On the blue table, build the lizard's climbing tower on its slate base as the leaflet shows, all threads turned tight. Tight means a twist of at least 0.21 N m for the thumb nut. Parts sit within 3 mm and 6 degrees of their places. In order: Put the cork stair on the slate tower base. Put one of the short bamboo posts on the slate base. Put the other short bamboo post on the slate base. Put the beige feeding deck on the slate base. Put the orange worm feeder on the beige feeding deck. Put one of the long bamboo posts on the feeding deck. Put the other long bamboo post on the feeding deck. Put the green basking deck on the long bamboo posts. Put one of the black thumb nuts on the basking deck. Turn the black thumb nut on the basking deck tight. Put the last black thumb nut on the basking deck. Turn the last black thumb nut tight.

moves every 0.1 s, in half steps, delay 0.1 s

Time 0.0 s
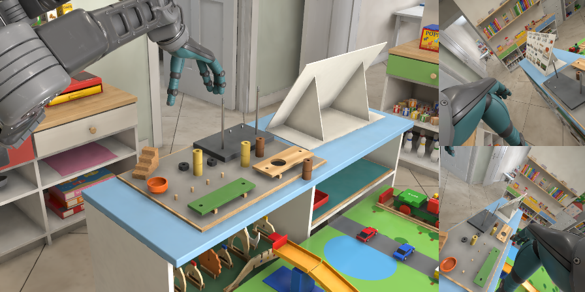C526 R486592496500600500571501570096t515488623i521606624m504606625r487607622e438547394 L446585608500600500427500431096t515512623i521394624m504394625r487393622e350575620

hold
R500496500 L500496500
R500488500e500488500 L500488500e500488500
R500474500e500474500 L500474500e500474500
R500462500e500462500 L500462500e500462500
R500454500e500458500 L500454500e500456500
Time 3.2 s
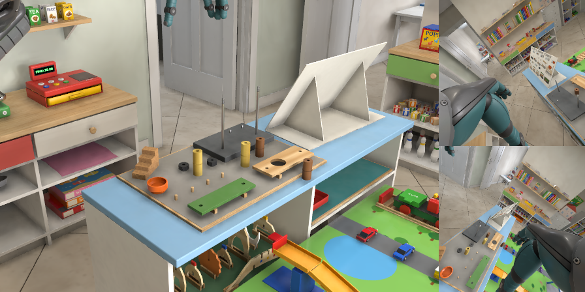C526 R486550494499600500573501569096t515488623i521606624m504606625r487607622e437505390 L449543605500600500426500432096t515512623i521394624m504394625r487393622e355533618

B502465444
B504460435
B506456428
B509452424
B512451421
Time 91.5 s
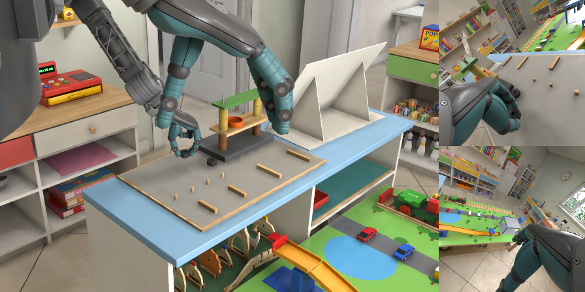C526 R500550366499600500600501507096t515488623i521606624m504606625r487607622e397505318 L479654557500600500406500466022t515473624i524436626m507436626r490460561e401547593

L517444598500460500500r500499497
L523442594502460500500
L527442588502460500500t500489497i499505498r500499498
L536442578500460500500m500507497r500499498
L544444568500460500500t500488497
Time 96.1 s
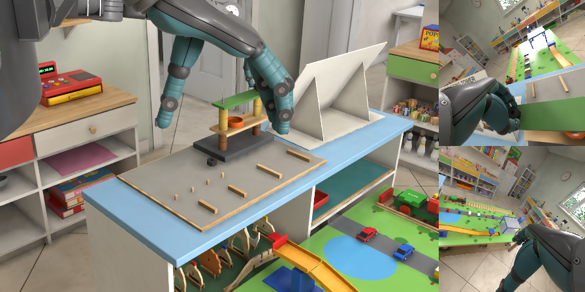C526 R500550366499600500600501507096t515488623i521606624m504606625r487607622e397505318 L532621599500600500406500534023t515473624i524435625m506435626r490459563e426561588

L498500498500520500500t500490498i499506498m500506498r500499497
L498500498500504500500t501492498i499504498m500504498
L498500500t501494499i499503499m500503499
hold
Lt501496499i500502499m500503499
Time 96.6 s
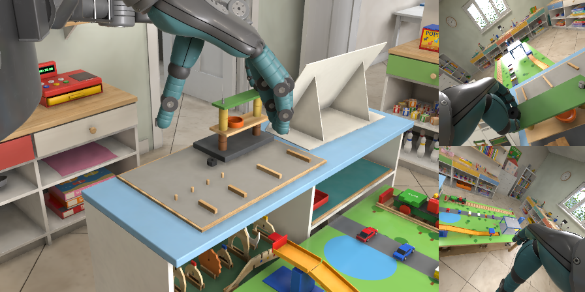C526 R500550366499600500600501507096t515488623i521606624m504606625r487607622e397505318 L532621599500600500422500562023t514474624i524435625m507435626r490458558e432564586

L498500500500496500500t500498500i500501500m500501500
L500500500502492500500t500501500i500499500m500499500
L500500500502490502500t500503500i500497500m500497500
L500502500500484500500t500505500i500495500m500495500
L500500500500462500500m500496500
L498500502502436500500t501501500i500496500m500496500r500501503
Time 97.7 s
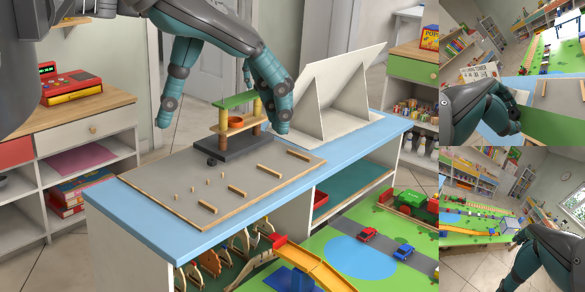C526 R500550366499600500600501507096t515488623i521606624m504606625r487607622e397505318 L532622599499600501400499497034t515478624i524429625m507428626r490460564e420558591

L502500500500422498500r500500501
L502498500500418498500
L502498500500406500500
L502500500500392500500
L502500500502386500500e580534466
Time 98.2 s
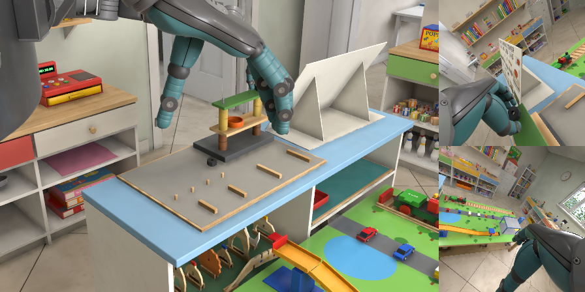C526 R500550366499600500600501507096t515488623i521606624m504606625r487607622e397505318 L532621599500600500422500438034t515478624i524429625m507429625r490460566e423560589

L500500500502384500500
L500500502502384500500
L500502498500384502500
L500502498500388502500
L500500498500394502500
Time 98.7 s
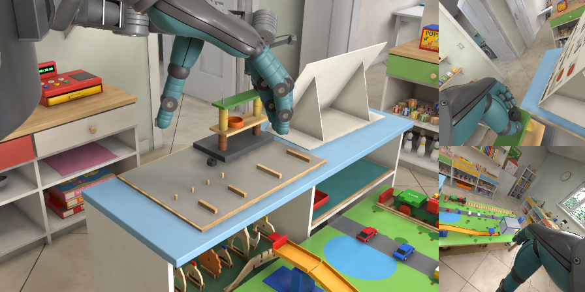C526 R500550366499600500600501507096t515488623i521606624m504606625r487607622e397505318 L532621599501600500523500403034t515478624i524429625m507428625r490460566e446569577

L498500498500428502500
L498502496500470502500
hold
hold
L500500498500504500500t500496500i500504500m500503500e494494508
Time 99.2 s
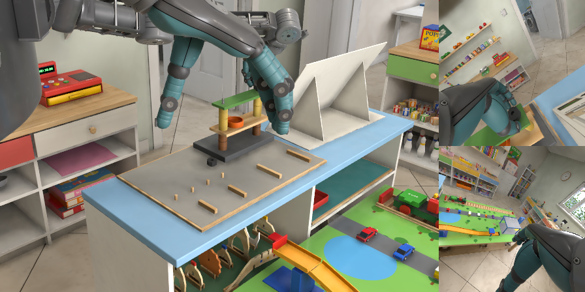C526 R500550366499600500600501507096t515488623i521606624m504606625r487607622e397505318 L532621599500600500568500427034t515478624i524429625m507428625r490460566e460569566

L500500498500508500500t500495500i500505500m500504500
L498500500500510500500t500495500i500505500m500504500
L500502500498516500500t500496500i500504500m500504500
L500500500498546500500t500497499i499501500m500501500
L500500502500580500500t501488496i499506498m499504498r500500498
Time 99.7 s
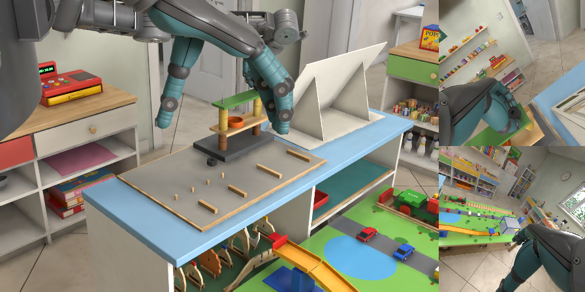C526 R500550366499600500600501507096t515488623i521606624m504606625r487607622e397505318 L532621599500600500562500422025t515473625i524433626m507433625r490460566e458569568

L500500500500600500500t502480494i498510497m499508497r500500497
L500500500500604502500
L500498500500602500500t501480494i499511497r500500497e412470557
L500498502498602500500t501481494r500500497
L500500502498604500500t501483495i499510497m500506498
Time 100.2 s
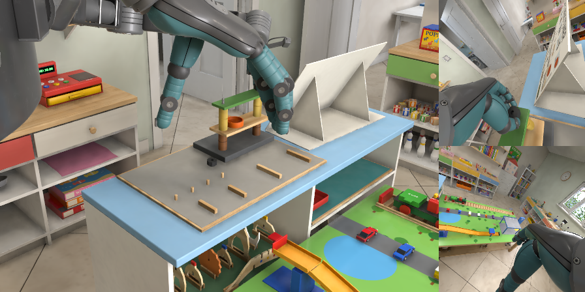C526 R500550366499600500600501508096t515488623i521606624m504606625r487607622e397505318 L532621599500600501484501401021t516471624i523434625m506435624r490460563e437566583

L500500500498602500500t500485495i499509497m500505498r500499497
L500498500498598500500t500486496i499508498m500504498
L502498500498592500500t500488497r500499497
L502500500498584498500r500499497
L502498500498576498500
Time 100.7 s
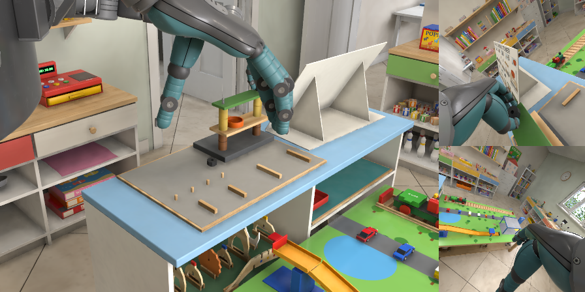C526 R500550366499600500600501507096t515488623i521606624m504606625r487607622e397505318 L532621599499600501413499451022t515470624i524433625m505434624r490459559e421559590

L500498502498572500500t501486496i498509498m501507499r500499498
L500500500500570500500r500499499
L502500500500570500500m500506498
L500500500500572500500t501488497i499508498m500505498
L500500500498580500500t501489497i499507498m500504498
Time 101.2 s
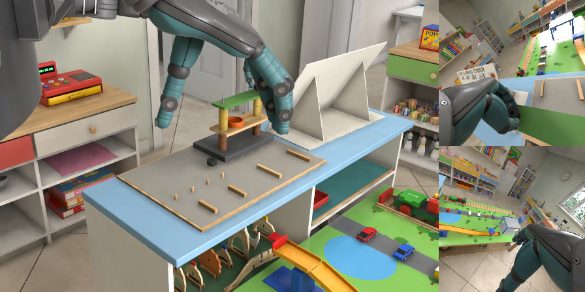C526 R500550366499600500600501507096t515488623i521606624m504606625r487607622e397505318 L532621599500600501400500508022t514471624i523434625m506435625r490457556e421559590

L500500500500588502500t501490498m500503499e574524472
L500500500500586502500t501491498
L500500500500578500500
L500502500500570500500i500506498
L500500498500550502500
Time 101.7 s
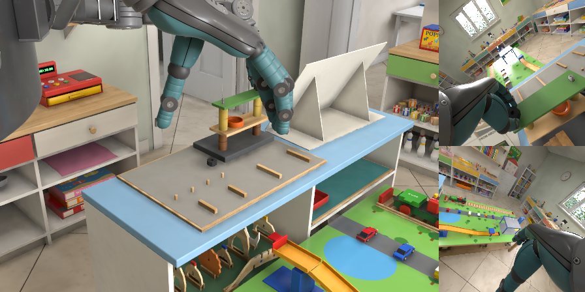C526 R500550366499600500600501507096t515488623i521606624m504606625r487607622e397505318 L532621599500600500436500577022t515472624i523434625m506435625r490457556e440565582

L500500498502522502500
hold
hold
L498500500500496502500i499504499m500502499
L498500500500492500500t500495499i499502500m500501500
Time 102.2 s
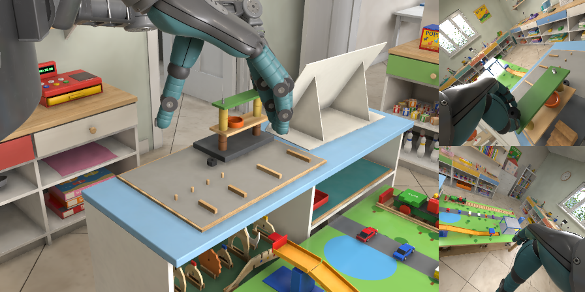C526 R500550366499600500600501507096t515488623i521606624m504606625r487607622e397505318 L532621599500600500455500589022t514473624i524435625m506435625r490457556e450564576

L498502500500490500500t500501500i500499500m500499500
L500502500502484500500t501503500i500498500m500498500
L500502502502460500500t501505500i500496500m500496500
L500500502502434500500m500496500
L498500502500420500500e402484549
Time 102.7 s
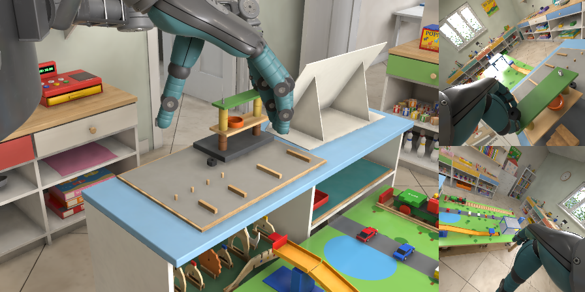C526 R500550366499600500600501507096t515488623i521606624m504606625r487607622e397505318 L533621599500600500441500581028t514476624i524433625m506433625r490457556e443565581

L500498500500416498500i500498500m500498500r500502504
L500500500500414498500r500501505
L498500498500420498500r500500507
L500500498500426496500i500499500r500501506
L502500500500430496500r500501505
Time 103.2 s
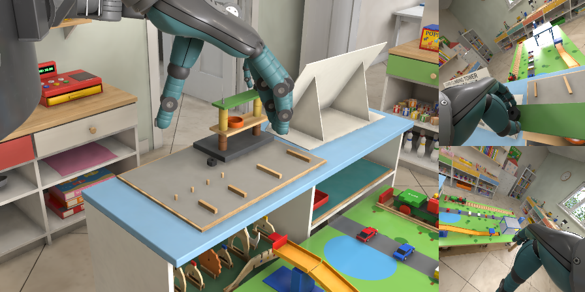C526 R500550366499600500600501507096t515488623i521606624m504606625r487607622e397505318 L532621599499600500402499520034t514478624i524429625m506429625r490458561e422559590

L500500498500430498500
L500498498500430500500
L502498500500424500500
L502500500500414500500
L502500500502406498500
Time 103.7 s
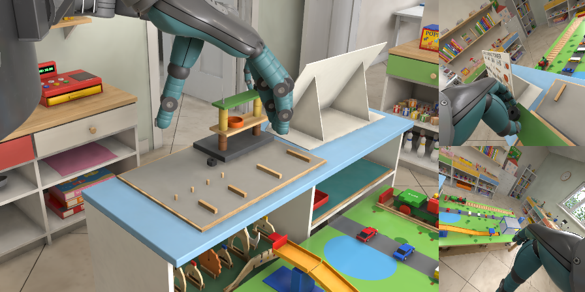C526 R500550366499600500600501507096t515488623i521606624m504606625r487607622e397505318 L532621599499600500410499457034t514478624i524429625m506429625r490459565e420558591

L502500500502400498500
L500500500500396500500
L500500500500396500500
L500500500502396502500
L500500500500396502500e592522443
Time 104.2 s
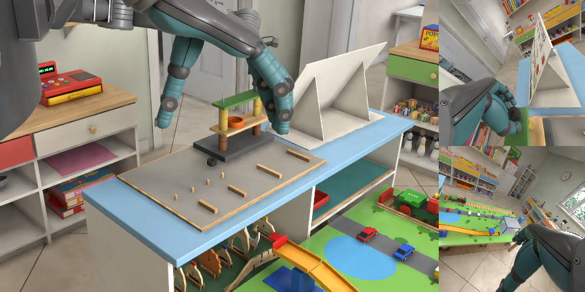C526 R500550366499600500600501507096t515488623i521606624m504606625r487607622e397505318 L532621599501600500477500403034t514478624i524429625m506429625r490459565e434566584

L500500498500396502500
L500500498500398502500
L498502496500410502500
L498502496500446502500
hold
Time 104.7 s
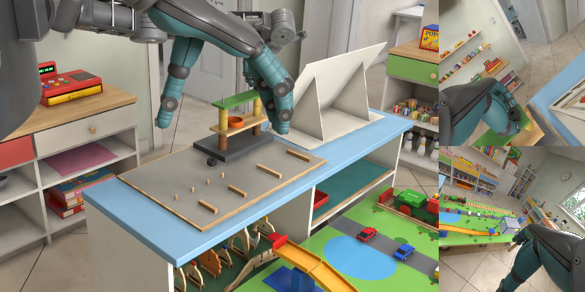C526 R500550366499600500600501507096t515488623i521606624m504606625r487607622e397505318 L533621599500600500562500421034t514478624i524429625m506429625r490459565e457570568

hold
hold
L500502500500504500500t501494500i500505500m500504500
L500502502500508500500
L498502502500510500500i500505500
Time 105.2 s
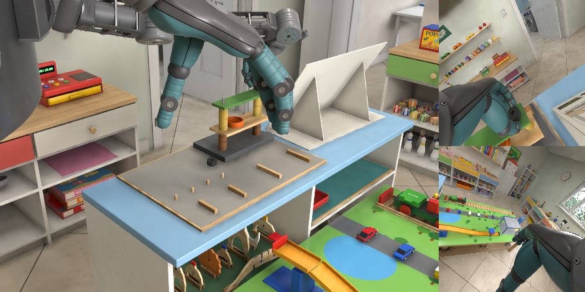C526 R500550366499600500600501507096t515488623i521606624m504606625r487607622e397505318 L532621599500600500567500426033t515477624i524430625m506430625r490459565e460569566

L500500502500516500500t500499500i499500500m500499500
L500500502500546500500t501492498i499502499m500502499
L500500502500580500500t501485496i499505498m500505498r500500497e428496562
L498500500500598500500
L498500502498604502500t500484495i500507498m500506498r500500497
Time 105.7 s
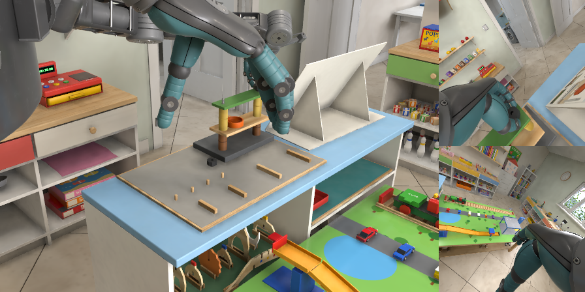C526 R500550366499600500600501507096t515488623i521606624m504606625r487607622e397505318 L533622599500600500539500408024t516472624i523434625m506434624r490459565e451570573

L498500502498604502500t500482494i499508498m500506498r500500497
L498498502498604500500t500479493i499509497m500507497
L498498502498602500500t501478492i499510497m500508497r500500497
L498498502500602500500r500499497e430460532
L500498502500598498500t500478492i498512497m500509497
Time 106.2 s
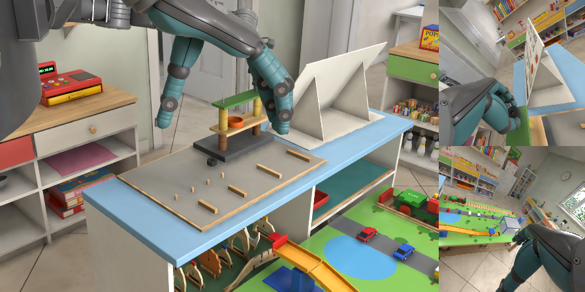C526 R500550366499600500600501508096t515488623i521606624m504606625r487607622e397506318 L532622599499600500449499414022t516471624i524434624m506435624r490459560e429564587

L500498502498594498500t500479493i498511497r500499497
L500498502498584500500
L500498502498576500500t499481494i499511497m500508497r500499498
L500498502498572500500t499483495i499510498m500508498
L500500502498572500500t499484495i499509498m500507498
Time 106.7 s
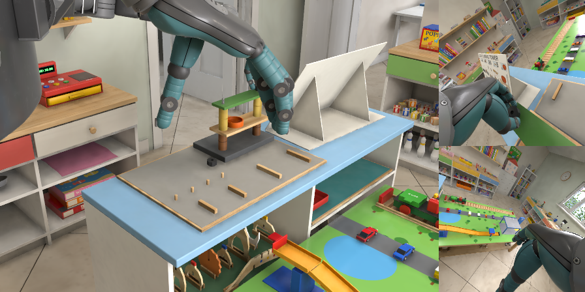C526 R500550366499600500600501507096t515488623i521606624m504606625r487607622e397505318 L532622599499600500403499477021t516470624i524434625m506434624r490458556e419558591

L502500502498570500500t499485496
L500500502500572500500t499486496i498507498m500506498
L500500502500580500500t499487496m500505498
L500500502498588502500t499489497i499506499m500504499
L500500502498584502500
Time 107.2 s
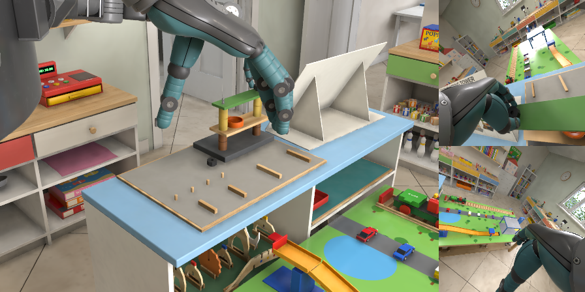C526 R500550366499600500600501507096t515488623i521606624m504606625r487607622e397505318 L532622599500600501406499535022t516471624i524434625m506434624r490457556e426562588

L500500502500574500500i499507498
L500502502500568502500
L500500500500550502500
L500500498500524502500
hold
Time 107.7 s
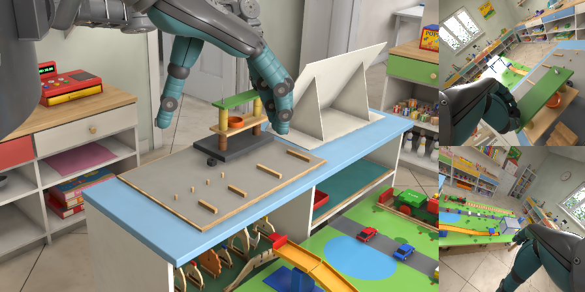C526 R500550366499600500600501507096t515488623i521606624m504606625r487607622e397505318 L532622599501600500452501588022t516471624i524434625m506434625r490457556e449565577

L500500500t499487496m500505498
hold
Lt499488496
L500500500500498500500t500494498i500503499m500502499
L500500500500494500500t500501500i500499500m500500501
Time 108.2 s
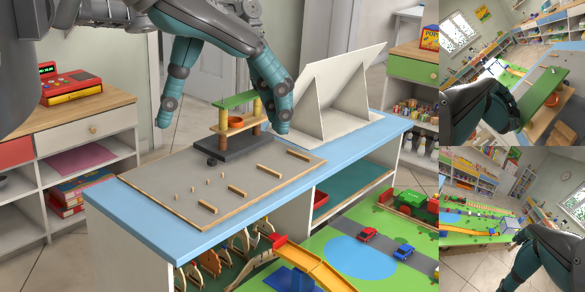C526 R500550366499600500600501507096t515488623i521606624m504606625r487607622e397505318 L532622599500600500454500589022t515471624i524434625m506434624r490457556e450564576

L500500500500492500500t500502500i500497500m500497500
L500500500500490500500t500504500i500495500m500495500
L502500502502472500500m500496500e454500528
L500500502502444500500t500503500i500499500m500498500r500500501
L498500502500424500500i500499500r500502505
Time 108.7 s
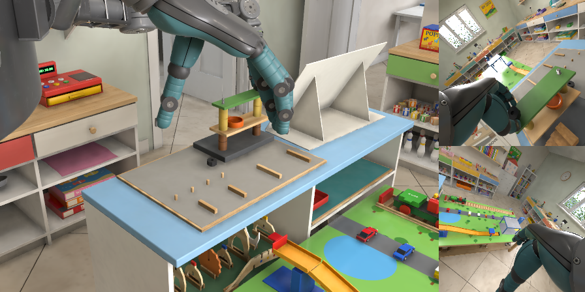C526 R500550366499600500600501507096t515488623i521606624m504606625r487607622e397505318 L533622599500600500444500583031t515476624i524430625m506430625r490457556e445565579

L498500498500416498500m500499500r500501505
L502498498500416498500r500501505
L500498498500420498500r500501505
L500498498500424496500r500501505
L500500498500428496500
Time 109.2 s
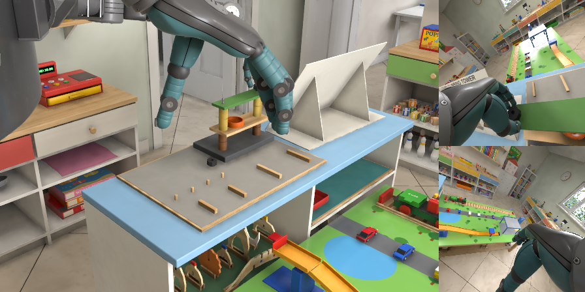C526 R500550366499600500600501507096t515488623i521606624m504606625r487607622e397505318 L532622599499600501403498526033t515477624i524429625m506429625r490459562e423561589

L500500500498430498500
L502500500498430498500
L502500500500428500500
L502500498500418500500
L502498498500408500500
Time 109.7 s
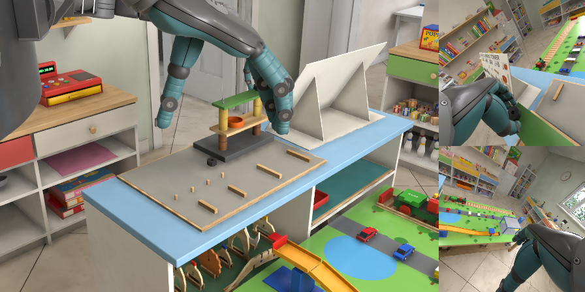C526 R500550366499600500600501507096t515488623i521606624m504606625r487607622e397505318 L532622599499600500407499463033t515477624i524429625m506429625r490460566e420558591

L502498500502402498500
L500498502502398500500
L500500500502396500500
L500502498500396500500e586530455
L500502498500396500500
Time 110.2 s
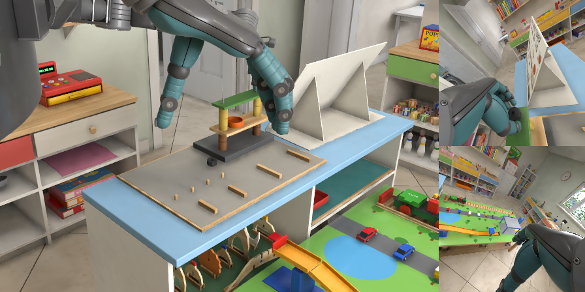C526 R500550366499600500600501507096t515488623i521606624m504606625r487607622e397505318 L532621599500600500461500408033t515477624i524429625m506429625r490460566e433567585

L500500502500396502500
L500500498500396502500
L498502496500400502500e594496425
L498502496500430502500
L498500498500470502500
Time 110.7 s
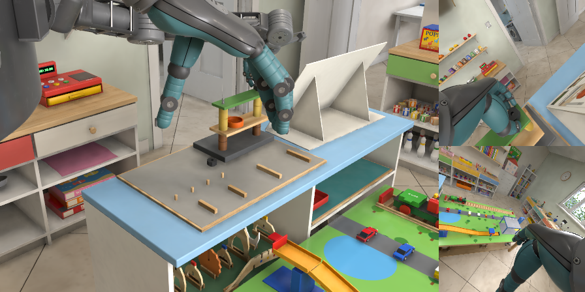C526 R500550366499600500600501507096t515488623i521606624m504606625r487607622e397505318 L533622599501600500558500418033t515477624i524429625m506429625r490460566e456570569

hold
hold
L500502500500504500500t500498501i500502501m501502501
L500502500500508500500t500496501i500504501m501504501
L500502500500510500500t500496500i500504500
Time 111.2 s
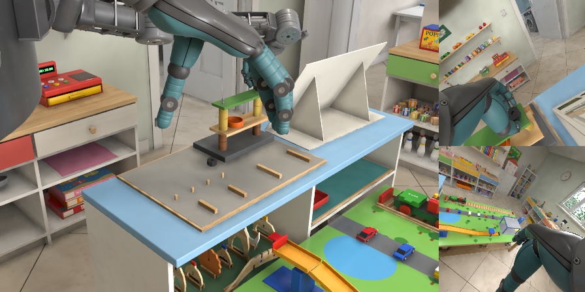C526 R500550366499600500600501507096t515488623i521606624m504606625r487607622e397505318 L532622599500600500567500426033t515477624i524429625m506429625r490460566e459569566

L500500500500516500500t500498500
L500500502500546500500t500493498i500503499m499502499
L500500502500580502500t501486496i499506498m499505497r500500497
L498500502500600502500t502477493i499511497m499510496
L498498502498604500500t501478493r500500497e408476569
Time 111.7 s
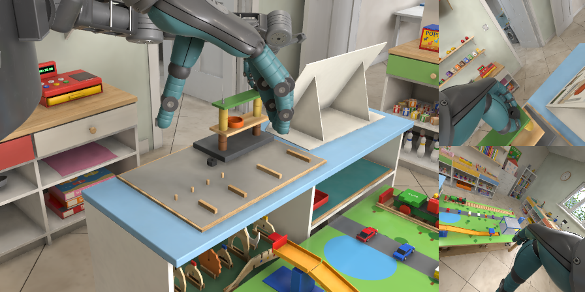C526 R500550366499600500600501507096t515488623i521606624m504606625r487607622e397505318 L533622599500600500539500408024t516472624i524434625m506434625r490460565e451571573

L498498502498602500500t500477492i498511497m500510497r500500497
L500498502498602500500t500478493i498510497m500509497
L500498502500604500500t499480493m500508497r500500497
L500498502498602500500t499482494i499508498m500507497r500499497
L500498502498598500500t499484495i499507498m501506498
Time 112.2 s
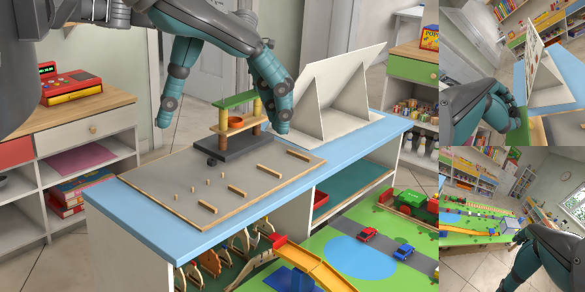C526 R500550366499600500600501508096t515488623i521606624m504606625r487607622e397505318 L532622599499600500449500414021t517471624i524435625m505435625r490460560e429564587

L500498502498592500500t498486496m501505498r500499497
L500498502498584498500t498487496i499506498r500499498
L500498502498576498500t498488496
L500498504500572498500t499488497i499506499r500499499
L502498504500572500500t499487496
